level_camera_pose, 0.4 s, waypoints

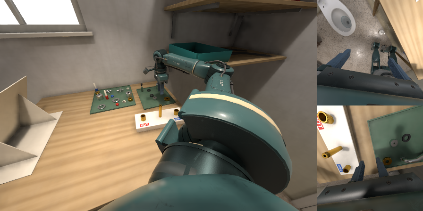R 13 344 595, 2 100 -1, -32 1 95, 33. L -380 142 -194, 0 100 0, 49 0 87, 110. Base. Head -61 38. Camera 1305, 0 61 79, 100 0 0
R503586399502600499468501595033 L405536201500600500549500587110 B500500500 E500500

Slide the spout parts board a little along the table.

R503604403501600499468501595022
